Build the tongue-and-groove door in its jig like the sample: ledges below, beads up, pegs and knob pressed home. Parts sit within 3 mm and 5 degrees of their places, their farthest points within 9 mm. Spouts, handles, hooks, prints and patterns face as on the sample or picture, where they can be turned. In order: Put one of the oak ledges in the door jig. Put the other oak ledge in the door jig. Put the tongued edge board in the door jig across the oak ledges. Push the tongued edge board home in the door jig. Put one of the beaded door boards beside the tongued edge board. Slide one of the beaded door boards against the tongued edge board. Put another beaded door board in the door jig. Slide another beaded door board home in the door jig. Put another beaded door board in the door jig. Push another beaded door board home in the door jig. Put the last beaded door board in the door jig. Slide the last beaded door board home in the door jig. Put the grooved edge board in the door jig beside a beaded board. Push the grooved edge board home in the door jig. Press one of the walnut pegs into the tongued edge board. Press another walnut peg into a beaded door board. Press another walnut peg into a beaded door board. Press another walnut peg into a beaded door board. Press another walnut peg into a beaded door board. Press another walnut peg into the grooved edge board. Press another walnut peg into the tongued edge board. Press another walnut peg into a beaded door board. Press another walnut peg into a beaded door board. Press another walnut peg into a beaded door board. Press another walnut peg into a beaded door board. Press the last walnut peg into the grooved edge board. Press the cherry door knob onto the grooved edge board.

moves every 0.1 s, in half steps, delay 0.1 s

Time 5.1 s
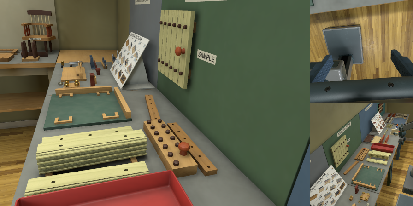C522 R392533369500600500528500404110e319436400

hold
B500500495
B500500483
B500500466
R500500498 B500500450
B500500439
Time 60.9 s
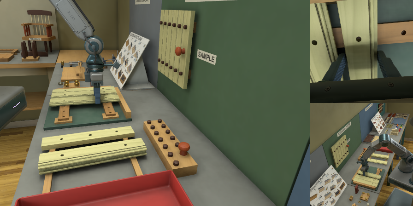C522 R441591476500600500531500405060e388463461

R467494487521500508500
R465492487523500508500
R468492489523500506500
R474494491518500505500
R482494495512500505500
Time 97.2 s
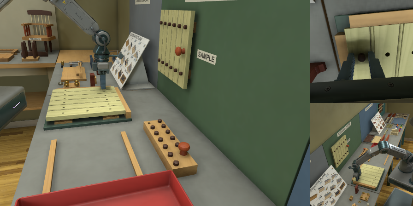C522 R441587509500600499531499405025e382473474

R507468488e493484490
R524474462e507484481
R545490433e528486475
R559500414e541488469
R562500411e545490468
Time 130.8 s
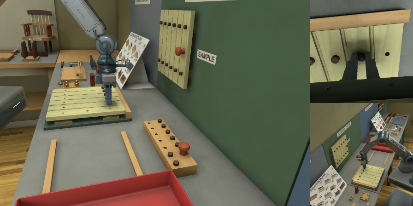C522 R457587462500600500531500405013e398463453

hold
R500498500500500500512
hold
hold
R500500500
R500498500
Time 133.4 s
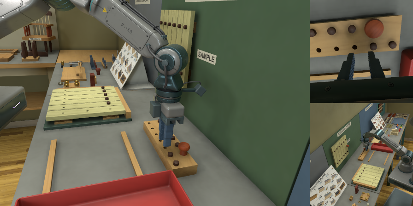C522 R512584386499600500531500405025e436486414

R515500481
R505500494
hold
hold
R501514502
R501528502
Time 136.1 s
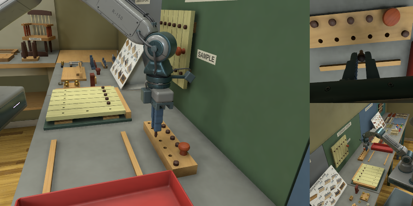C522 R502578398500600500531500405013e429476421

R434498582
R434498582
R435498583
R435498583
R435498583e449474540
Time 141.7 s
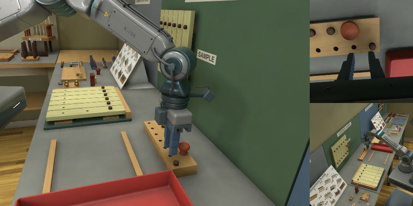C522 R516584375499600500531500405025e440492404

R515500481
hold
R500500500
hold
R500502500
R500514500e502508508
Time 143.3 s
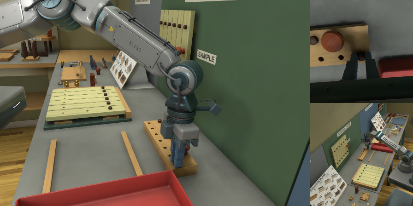C522 R518591373500600500531500405013e442498403

R500498500
R500488500
R500474500
R500462500
R496456501
R485454515
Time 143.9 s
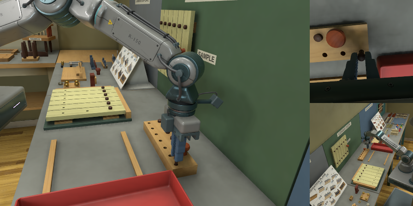C522 R518583373500600500531500405013e441494403

R470460532
R449474554
R433490571
R427498579e454436563
R425500580e451444560
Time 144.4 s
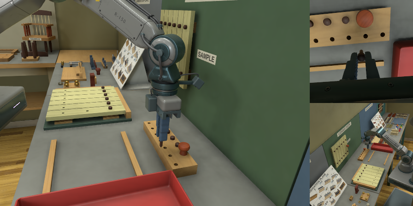C522 R504578388500600500531500405013e431477415

R425500578e449448552
R425498578e449450546
R427498579e448454542
R427500579e447458540
R427500579e445462539
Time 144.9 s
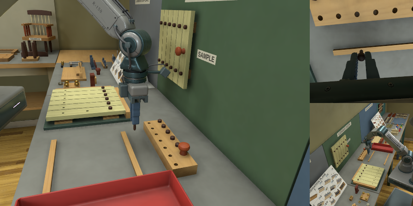C522 R484578409500600499531499405013e417464428

R427498579e444464535
R425498578e443468533
R425498578e444470531
R425500580e444474529
R427500579e446476528
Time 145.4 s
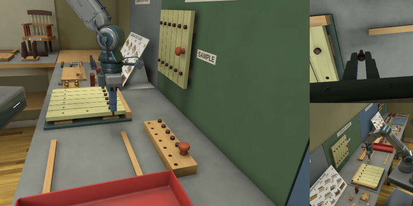C522 R466577427500600499531499405013e405457435

R427500579e445478526
R427498579e445480524
R425498580e444484522
R425498578e446486522
R425500578e448488521
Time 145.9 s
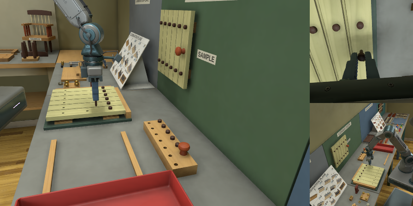C522 R446577448500600499531499405013e390452442

R425500578e450490521
R427498579e449492519
R427498579e451494518
R425500578e452498520
R425500578e452498520
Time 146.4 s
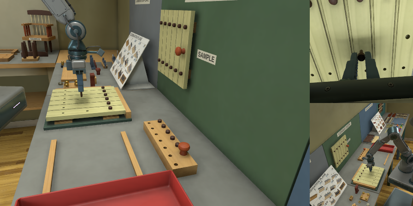C522 R426577469500600499531499405013e376449447

R425498580e454500520
R427498579e454504522
R430498574e456506521
R436500566e462506519
R450500552e473506514
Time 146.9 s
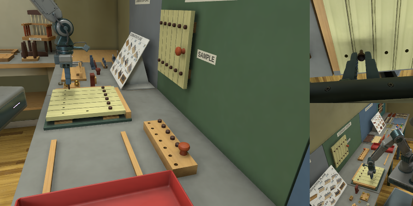C522 R405576491500600499531499405013e361450454

R466500535e482504509
R484498517e491502505
Re496500501
R500500500
hold
R500502500
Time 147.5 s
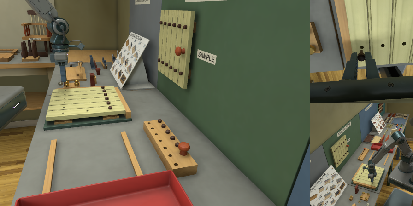C522 R400576496500600499531499405013e359451456

R501514498
R503524497
R502528499
R500528500
R500530500
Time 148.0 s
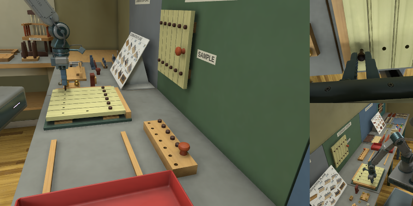C522 R401581496500600499531499405013e360453458

R500530500
R500526500
R500520500
R500522500
R500520500
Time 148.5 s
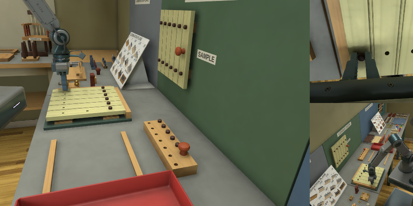C522 R401587495500600499531499405013e362456462

R500516500
R500516500500498500500
hold
hold
R500506500
R500500500
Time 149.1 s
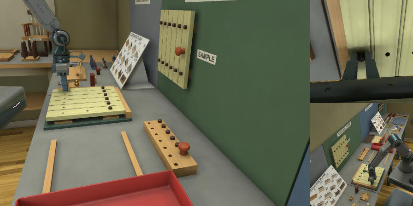C522 R401587495500600500531500405013e363456462

R500498500
R500498500500500500512
hold
hold
hold
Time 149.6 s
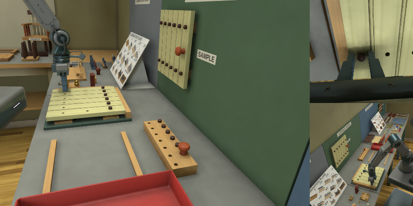C522 R401587495500600500532500405025e363456462

R500496500
R500482500
R505464496
R528458482
R555462467
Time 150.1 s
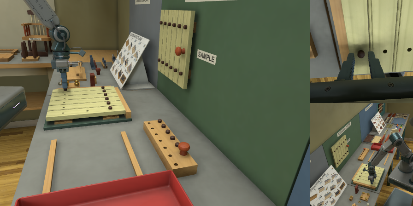C522 R402582495500600500532500405025e362454460

R578480454
R587496448e546502493
R592504444e552510500
R593506446
R592506444
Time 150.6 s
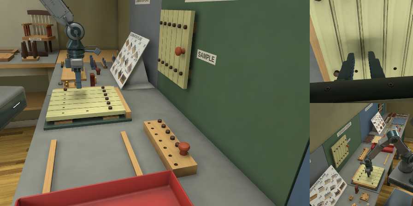C522 R426579481500600500532500405025e375453455

R592506444
R593504446
R593506446
R590506445
R590504445
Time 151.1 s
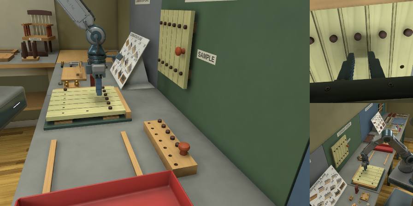C522 R450581467499600500532500405025e391458452

R592504444
R592506444e557532490
R593506446
R591504447
R592504444
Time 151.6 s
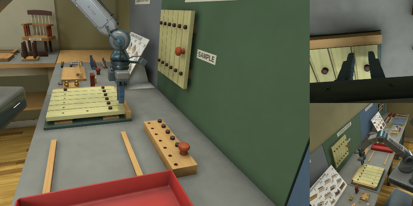C522 R475582453499600500532500405025e408466448

R592504444
R591504447
R589504447
R585504448499502498500
R578504453
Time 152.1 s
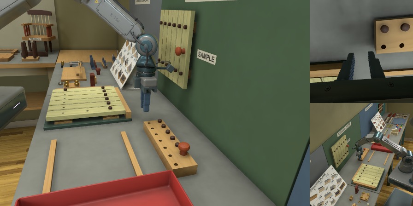C522 R496583440499600500531500405025e421476442

R560504464
R541502476
R521500488
hold
hold
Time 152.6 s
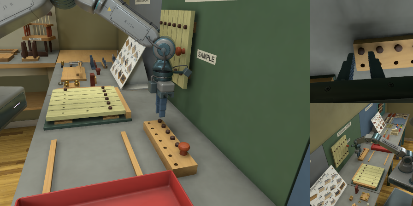C522 R508584433500600500531500405025e430485436

hold
hold
R500514500
R498528501
R498534501
R500528500e507516508
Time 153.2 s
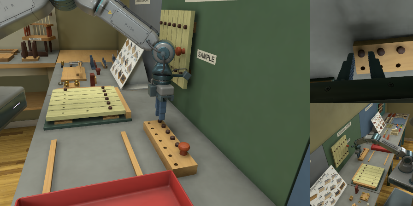C522 R508588433500600500531500405025e431486436

R500518500
hold
hold
R499498498500500500475
hold
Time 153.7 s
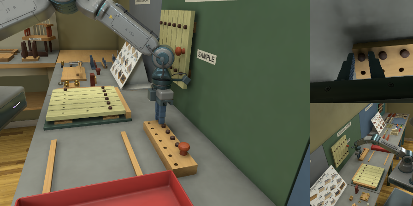C522 R508591433500600500531500405014e432488437

R500500500
hold
R500498500
R500488500
R500476500
R500462500
R498452501
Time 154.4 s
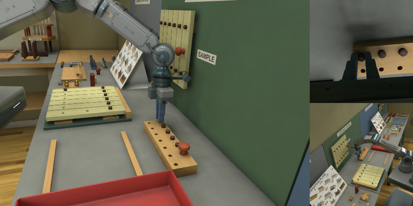C522 R508587433500600500531500405013e430486437

R487440506
R472434512
R441454527
R415482543
R400498552
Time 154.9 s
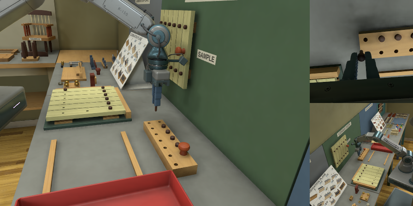C522 R502574436500600500531500405013e423476438

R398502550e432450532
R398504550e431456528
R399504552e433458521
R398502550e434462517
R398502550e435464514
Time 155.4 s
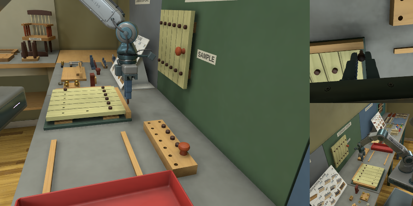C522 R472575451501600499531499405013e401460446

R398502550e437468512
R398502550e436472510
R400504550e438476508
R400504552501498502500e439478505
R399502552e441478505
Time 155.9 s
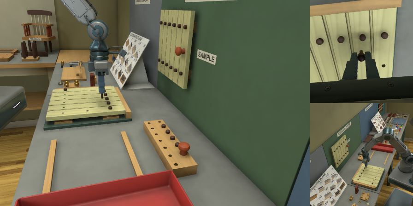C522 R445575464500600499531499405013e384453448

R398502550e440480503
R398502550e440484503
R400504550
R404502549
R411502545
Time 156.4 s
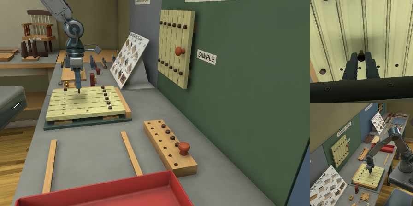C522 R418576477500600499531499405013e369449449

R429502535
R452502522
R476500511
hold
hold
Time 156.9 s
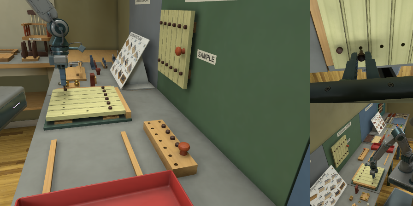C522 R404576483500600499531499405013e363448449

hold
hold
R501512502
R501526502
R501530502
R500528500
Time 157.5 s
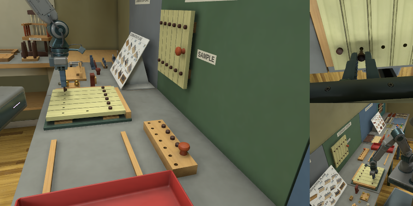C522 R405580484500600499531499405013e365450452

R499528498
R500530500
R500526500
R500522500
R500520500
